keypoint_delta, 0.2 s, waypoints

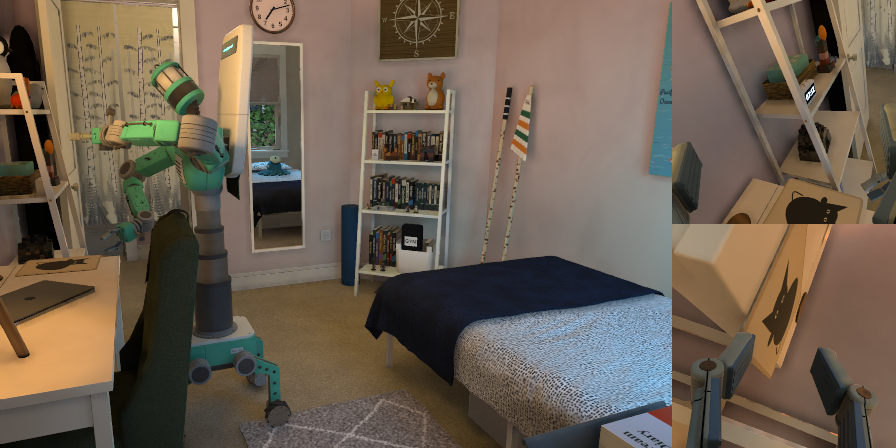R -942 530 2074, -47 26 -84, -12 -96 -24, 46. L -844 88 1818, -77 7 64, 64 7 76, 116. Base. Camera 867, 0 21 98, 100 0 0

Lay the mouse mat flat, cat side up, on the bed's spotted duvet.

R498532520498492496499491501 L500500500499501499499501499 B500500500
